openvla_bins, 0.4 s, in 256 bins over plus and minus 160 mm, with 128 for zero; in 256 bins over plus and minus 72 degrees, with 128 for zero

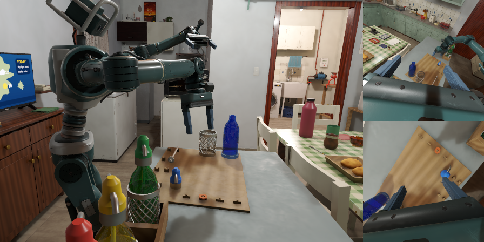R 65 25 851, 12 99 6, -76 13 -64, 93. L 110 -373 1229, 29 57 -77, -95 5 -32, 110. Base. Camera 421, 2 -97 -23

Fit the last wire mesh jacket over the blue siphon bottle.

146 126 211 135 123 134 216 128 128 128 128 128 128 255 128 128 128
